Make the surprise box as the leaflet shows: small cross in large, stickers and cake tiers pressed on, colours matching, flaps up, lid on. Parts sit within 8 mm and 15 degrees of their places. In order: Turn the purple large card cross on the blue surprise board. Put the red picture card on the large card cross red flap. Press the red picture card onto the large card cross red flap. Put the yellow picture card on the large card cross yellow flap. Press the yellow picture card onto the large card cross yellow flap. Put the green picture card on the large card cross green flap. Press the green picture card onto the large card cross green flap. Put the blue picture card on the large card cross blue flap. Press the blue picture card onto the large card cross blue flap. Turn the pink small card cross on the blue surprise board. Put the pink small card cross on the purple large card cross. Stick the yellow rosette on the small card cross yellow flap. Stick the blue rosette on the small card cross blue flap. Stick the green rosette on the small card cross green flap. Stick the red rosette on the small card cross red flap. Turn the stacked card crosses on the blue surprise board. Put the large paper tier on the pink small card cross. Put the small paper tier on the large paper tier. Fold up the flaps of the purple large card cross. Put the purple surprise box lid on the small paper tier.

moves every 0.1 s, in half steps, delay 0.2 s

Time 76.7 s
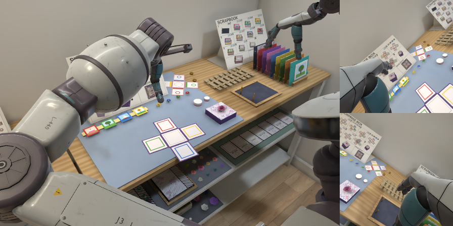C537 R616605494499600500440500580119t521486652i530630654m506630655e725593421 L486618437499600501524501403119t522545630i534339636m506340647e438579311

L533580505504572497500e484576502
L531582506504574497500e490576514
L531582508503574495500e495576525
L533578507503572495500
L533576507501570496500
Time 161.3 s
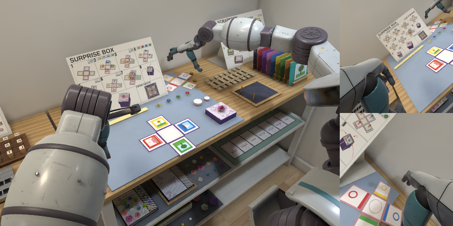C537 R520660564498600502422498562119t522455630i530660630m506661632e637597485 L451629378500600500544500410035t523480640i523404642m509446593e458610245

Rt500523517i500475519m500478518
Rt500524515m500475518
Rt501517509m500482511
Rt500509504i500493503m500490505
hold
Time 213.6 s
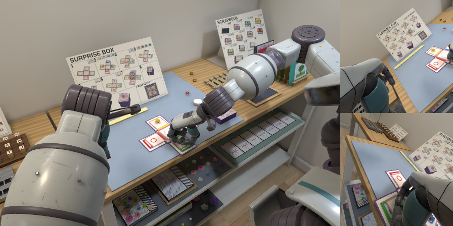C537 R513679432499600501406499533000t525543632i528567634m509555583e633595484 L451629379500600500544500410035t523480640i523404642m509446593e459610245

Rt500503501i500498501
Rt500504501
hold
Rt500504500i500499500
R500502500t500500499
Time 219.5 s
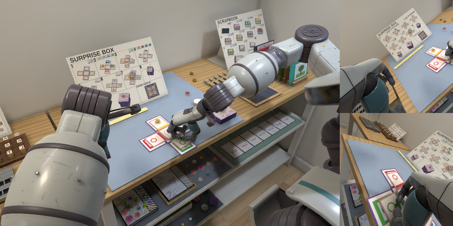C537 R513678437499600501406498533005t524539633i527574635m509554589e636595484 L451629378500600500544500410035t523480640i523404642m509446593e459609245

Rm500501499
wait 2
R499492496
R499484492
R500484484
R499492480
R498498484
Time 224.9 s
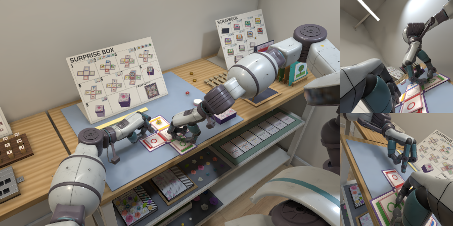C537 R513677434499600501407498536005t524539633i527573636m509555586e634594484 L482669440551571549449571451000t529446600i526440654m509445593e447645291

L505528503e510532503
L502518500e506518499
Le504508499
hold
Li500502499
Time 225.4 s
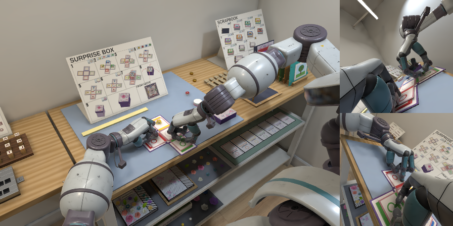C537 R513677434499600501407498536005t524539633i527573636m509555586e634594484 L484676442550570550450571451000t529446600i526439654m509445593e450656293

hold
Li500503499
Li500501500
L500504500
Ri501497498m500500499 L500506500i501503499
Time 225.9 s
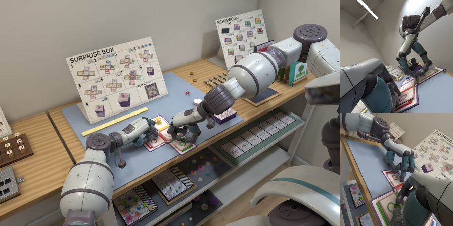C537 R513677434499600501407498536005t524539633i527573636m509555586e634594484 L484676442550570550450571451000t529446600i526439654m509445593e450656293

Rm500500498 L500508502i501504499e504516501
L500510502i501505498e508524501
Rt500503499 L500512502e506518501
Rm500500499 L500512500e504508499
Li500503499
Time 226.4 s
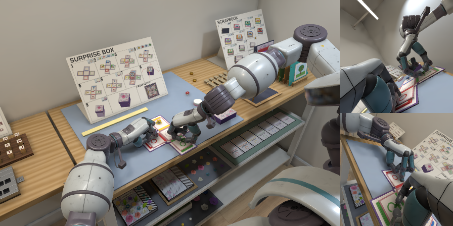C537 R513677434499600501407498536005t524539633i527573635m509555584e634594484 L484676442550570550450571451000t529446600i526439654m509445593e451659294

R500502500
R502500500 L500512502i500504499
R504500499 Li501505498
R504500499i500496498 Li501506498
R502500500 Li501507498
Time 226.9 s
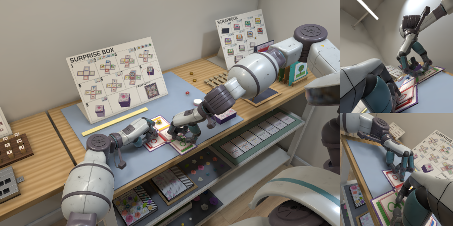C537 R514677434499600501407498536004t524539633i527573635m509555583e634594484 L484676442551570550450571451000t529446600i525438654m509445593e452659293

R502500500t501502499
Li501508497
hold
hold
Li501506498
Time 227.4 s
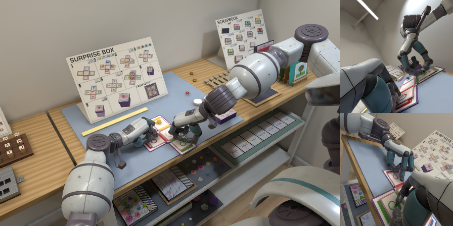C537 R515677434499600501407498536005t524539633i527573635m509555583e635594484 L484676442551570550450571451000t529446600i526439654m509445593e452660294

hold
R498502502
R496502503 Li501507497
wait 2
Li501507497
hold
Rt500503499i501497499
R496498499i500498499
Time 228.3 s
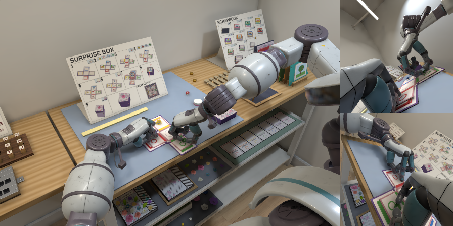C537 R514677434499600501407498536005t525539633i527573635m509555583e635594484 L484676442551570550450571451000t529446600i526440654m509445593e452660294

R493496493t499502499m500500501
R492496487
R492502485t500502499m500500502
R492510489
R495516497
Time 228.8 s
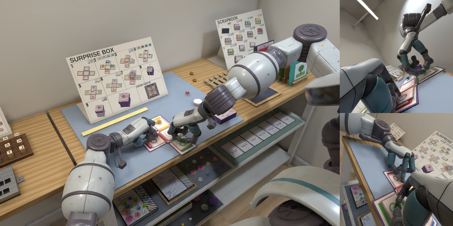C537 R513676432499600501407498536005t524539633i527573635m509555584e633594484 L484676442551570550450571451000t529446600i526440654m509445593e452660294

R498514500
hold
hold
R498502502
Li501506497
hold
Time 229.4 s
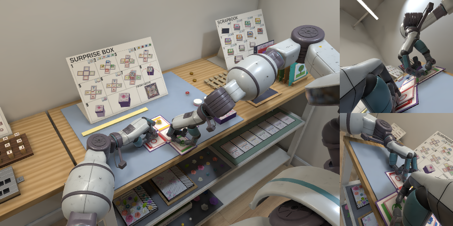C537 R513678431498600501407498536005t524539632i527573635m509555585e632595484 L484676442551570550450571451000t529446600i526440654m509445593e452660294

hold
R498502502 Li501505497
Li501505498
Li501504498
hold
Li500503498
R498506500t500501500i500499500
R498508502t500499500i500501500 Li500502499
hold
Rt500499500i500502500 Li500501499
Rt500499500 Li500501499
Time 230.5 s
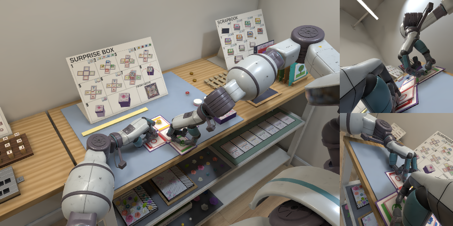C537 R513678431498600501407498536005t524539633i527573635m509555585e632595484 L484676442551570550450571451000t529446600i526440654m509445593e452660294

Rt500497500i499504500 Li500501499
Rt501492501i499510501m500500502 Li500501499
Rt501490502i498512500m500500505 Li500500499
Rt501494500i499508500m500500506
R500502500t500499500m500500505
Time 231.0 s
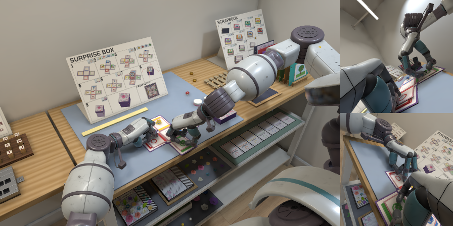C537 R513678431499600501407498536012t524534633i526578635m509555585e632596484 L484676442551570550450571451000t529446600i526439654m509445593e452660294

Li500500499
Rt500502500m500500502 Li500499500
hold
hold
R498476502t500502500i500498500 L500496500
R499450506m500500499 L495478495
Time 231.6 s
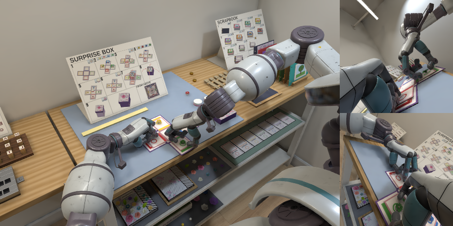C537 R513678431499600501407498536020t524530633i525586635m509555593e632596484 L484676442551570550450571451000t529446600i526438654m509445593e452659294

R503438534t500501500i500499500m500499500e534462495 L479452479i499498500e499492480
R509448563t500501500i500498500e552468499 L462430459498498502500i499497501e497478464
R513468593t500504499i501495499m500500497e565486501 L454422442495488505500i500499501e491448435
R513488609500498500500t500499500i500499500m500501500e565502503 L454420430489478510500i500501500e491420404
R515502619t500499500i500502500m500500501e563512503 L458430417480462515500e501410377
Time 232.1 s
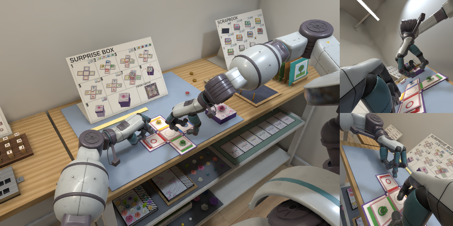C537 R513667440498600501407498536016t524532633i526584635m509554593e638590483 L479666436549571550450570449000t529446600i526439654m509445593e451657290

R515500619500498500500t500499501m500500502e557510502 L463436410474450518500e512400369
R516500613e547512502 L469444411470446516500e519390374
R513498609e540510500 L470446415470446514500
R513500609500500500500e530512500 L471450419469446510500
R513502609 L469452422469446508500
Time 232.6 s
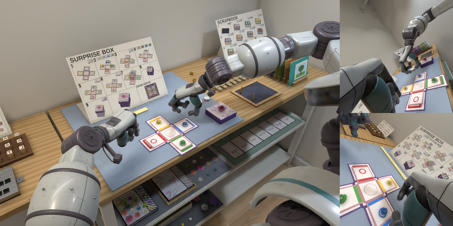C537 R517667468499600501406498535016t524533634i526584635m509554593e652591484 L468650415520586547467551421000t529446600i526440654m509445593e452634261

R513502609 L465452420466444505500
R514500613500498500500 L462448416464442501500
R514500617 L460446415463442497500
R515500619e504508501 L460448415461442495500e503488494
R512504617502500500500e494508503 L463454424465446493500
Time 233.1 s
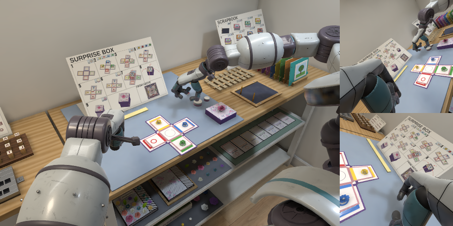C537 R520667497499600500406499534016t524533634i526584635m509554593e658595485 L458638393499597524508524403000t529446600i526440654m509445593e459616244

R512506615e488514504 L467462438471456492500
R511524591e489530506 L478476459481472493500
R506540558e494524503 L490488483490486497500
R503546524 L499500496
R501522508
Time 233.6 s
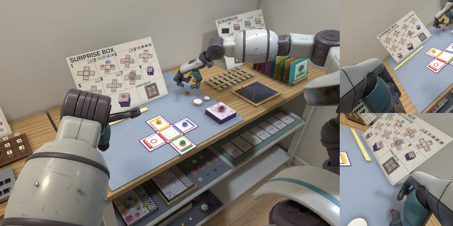C537 R523669523499600500406499533016t524533634i526584635m509554593e657600485 L451629377500600502544502410000t529446600i526440654m509445593e459614244

hold
hold
R500500498500498500500
hold
hold
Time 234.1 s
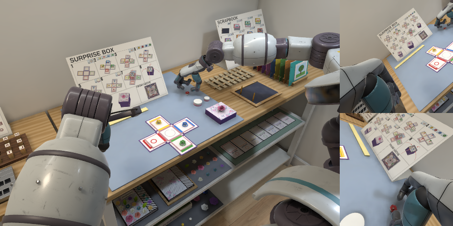C537 R523674525499600501406498534016t524533634i526584635m509554593e657602486 L451629377500600501545501410000t529446600i526440654m509445593e459614245

R496516501
R496532501
R496538499
R498528500
hold
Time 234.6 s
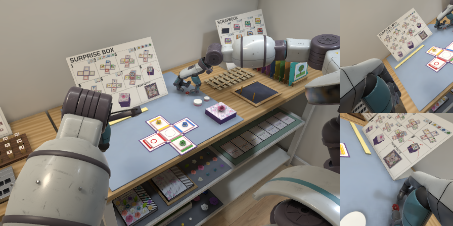C537 R523678525499600500406499533016t524533634i526584635m509554593e656604486 L451629377500600500545501410000t529446600i526440654m509445593e459614245

R500506500i500500501
Rt500499500
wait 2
R502500500t500504500i500497501
R502494500t500505500i500496501
R500494500i500495500
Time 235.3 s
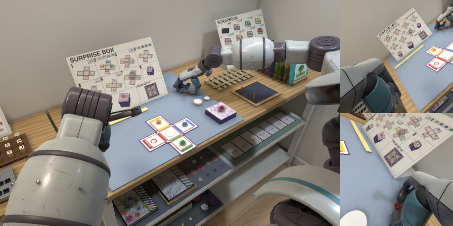C537 R522680525498600501406498533017t524532633i526584635m509554593e655606486 L451629377500600500544501410000t529446600i526440654m509445593e459614245

Rt500498500i501495500
Ri501495500
Ri501495500
Ri501495500
Ri500495500
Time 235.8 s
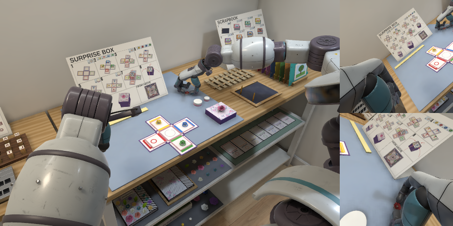C537 R522679525499600501406498533011t524534633i527577635m509554593e655606486 L451629377500600500545500410000t529446600i526440654m509445593e459614245

Ri500495500
Ri500495500
Rt500501500i500499500
Rt500504499i500499499m500500498
Ri501499498m500499496
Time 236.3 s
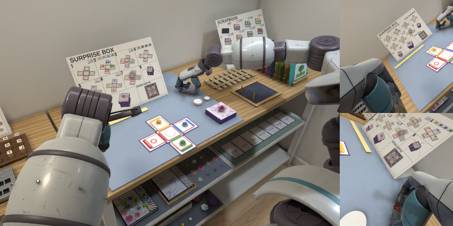C537 R522679525499600501406498533010t524533633i527571636m509554593e655605486 L451629377500600500544500410000t529446600i526440654m509445593e459614245

Rt500504498i501497498
R500502500i501496498m500500496
Rm500500496
Rm500500496
R498494500m500500496e498492500
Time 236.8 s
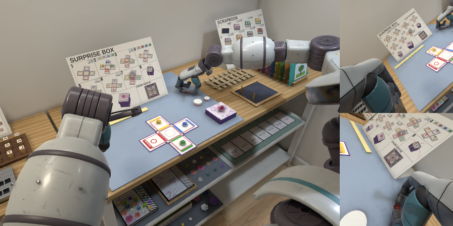C537 R523678525498600501406498533006t525536633i528570635m509554589e656605486 L451629377500600500544501410000t529446600i526440654m509445593e459614245

R498478500e500480498
R495454493t499502500m500501497 L500500500
R491434477
R479442450
R465468422t500501499i500497499m500501499e486468498
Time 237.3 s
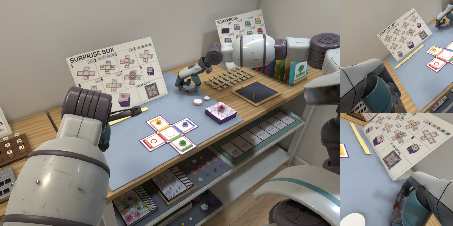C537 R522674525498600501406498533006t525536633i528570635m509554583e656602486 L451629377500600500545500410000t529446600i526440654m509445593e459614245

R454492403t500500499 Le498502502
R451500396t500501499m500500501
R451494398m500500501
R455502395i501496498
R453500397m500500499
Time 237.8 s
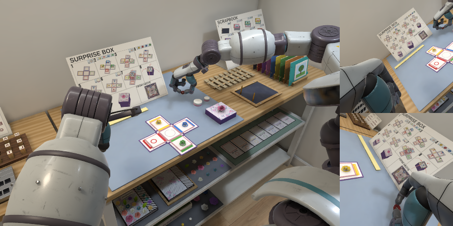C537 R513666506498600501406498533006t524536633i527570636m509555581e652594485 L451629377500600500545501410000t529446600i526440654m509445593e458614245

R453500395e451480495
R453500395e447478493
R453498395500500502500e440484492
R453500395e436488491
R453500397e436486489
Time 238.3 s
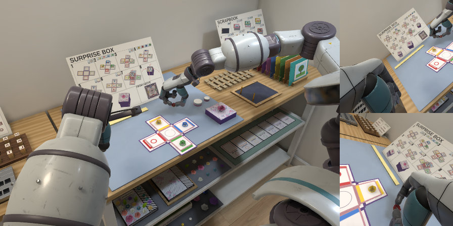C537 R503666482499600500406499533006t524536633i527570636m509555581e640591484 L451629377500600500544500410000t529446600i526440654m509445593e459614245

R451498398e429486486
R453500395e427490484
R453500395e423492480
R455502397e422496479
R462514416e433502481
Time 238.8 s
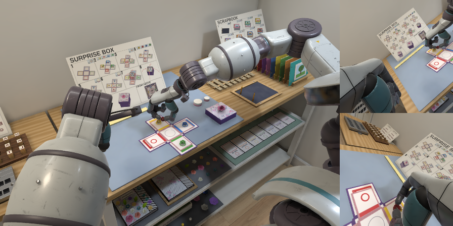C537 R490666453499600501406498533006t524536633i527570636m509555581e623587481 L451629377500600500545500410000t529446600i526440654m509445593e459614245

R477534449e456514490
R491538477
R499524494i500497498
Rt500500499m500500501
Rm500500502
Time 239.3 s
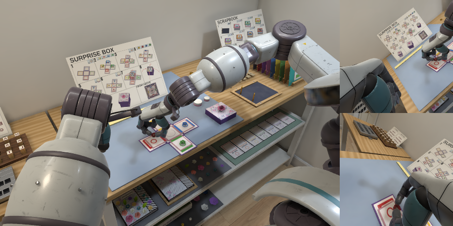C537 R483670436499600501406499533006t524536633i527570636m509555581e609589477 L451629376500600500545500410000t529446600i526440654m509445593e458615245

R500500498i500498499m500500503
hold
hold
R498516502
R496532503
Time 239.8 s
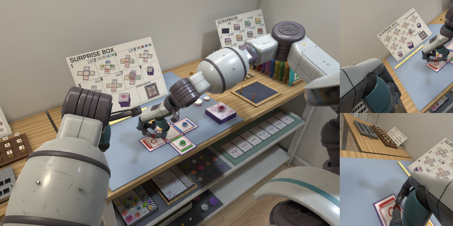C537 R483672435499600500406499533007t524536633i527570635m509555584e609590477 L451629377500600500545501410000t529446600i526440654m509445593e459614245

R496538503
R496530503
R498516500
hold
hold
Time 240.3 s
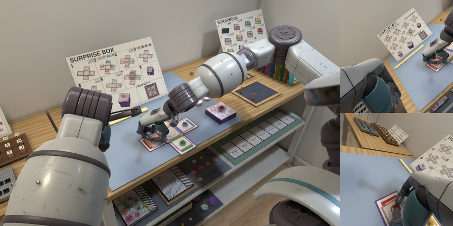C537 R482678436499600500406499533006t524536633i527570635m509555584e608594478 L451629377500600500544500410000t529446600i526440654m509445593e459614245

hold
R498502500t501501500
hold
hold
hold
hold
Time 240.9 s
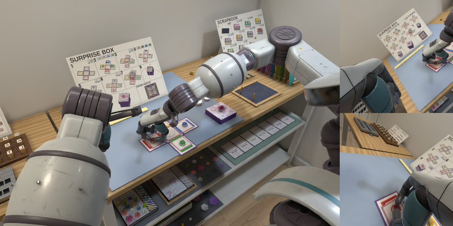C537 R482678436498600500406498533006t525536633i527570635m509555584e608594478 L451629377500600500544500410000t529446600i526440654m509445593e459614245

R500500500
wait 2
Ri501497498m500500499
R500502500i501497499
R500506500i500499500m500499500
R502508500t500499500i499500500m500500501
Ri500501500
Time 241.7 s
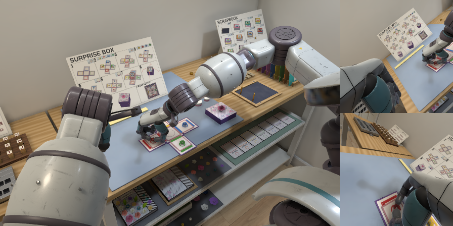C537 R482677436499600500406498533006t525536633i527570635m509555584e608594478 L451629377500600500544501410000t529446600i526440654m509445593e459614245

R502508500t500498500i500501500
Rt500498500i500502500
Rt500497500i499504500
Rt500493502i499510501m500500502
Rt499491502i497516500m500499505
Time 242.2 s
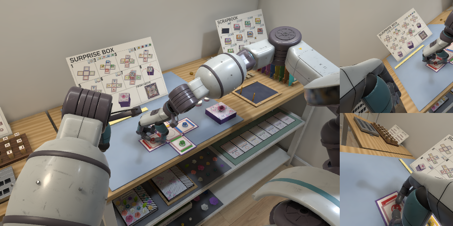C537 R482678436498600500406498533008t525535633i527571635m509555585e608594478 L451629377500600500544501410000t529446600i526440654m509445593e459614245

Rt499495500i498514500m500499506
Rt499497500m500500505
Rt500499499i500501500m500500503
Rt500501500i500497500m500500502
Rt500503500i500498500
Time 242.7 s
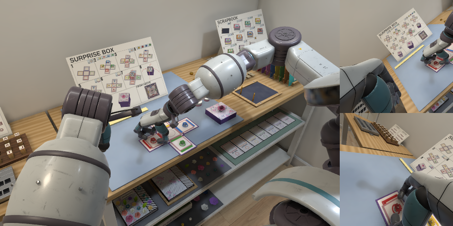C537 R482679436499600500406499533025t524526633i525588635m509554591e608595478 L451629377500600500544501410000t529446600i526440654m509445593e459614245

Rt500503500i500498500
Rt501508498i501493498m500500497
Rt501512496i502488496m500499496
Rt501510497
Rt499497502i499506502m500500503
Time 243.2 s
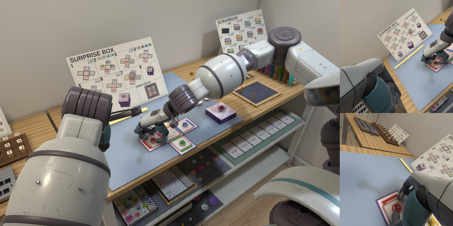C537 R482679436499600500406499533016t525532632i526583634m509554591e608595478 L451629377500600500544500410000t529446600i526440654m509445593e459614245

hold
hold
hold
hold
hold
